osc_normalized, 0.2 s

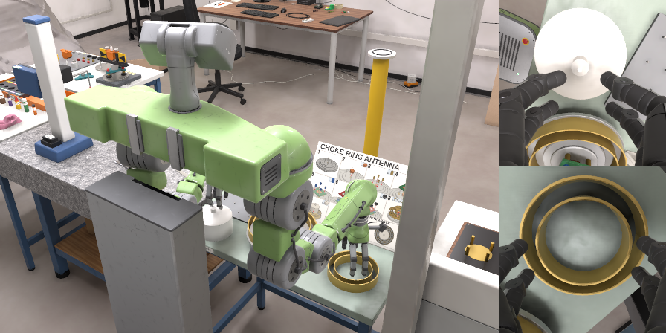R 538 -193 70, 0 0 -100, -79 -62 0, 111, tips 18 -64 146, 18 64 147, -18 63 147, -18 -64 147. L 476 316 138, 0 0 -100, 92 39 0, 34, tips 19 25 147, 18 -25 147, -18 -35 147, -18 34 147. Base. Camera -641 -668 1139, 69 52 -50, 59 -81 -2

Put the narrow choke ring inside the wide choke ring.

[0.000, 0.000, 0.000, 0.000, 0.000, 0.000, -0.77, 0.000, 0.000, 0.000, 0.000, 0.000, 0.000, 0.000, 0.000, 0.000, 0.000, 0.000, 0.000, 0.000, 0.000, 0.000, 0.000, 0.000, 0.000, 0.63, 0.000, -0.049, -0.012, 0.000, 0.060, -0.021, 0.000, 0.028, -0.012, 0.000, -0.029, -0.012, 0.000, 0.000, 0.000]
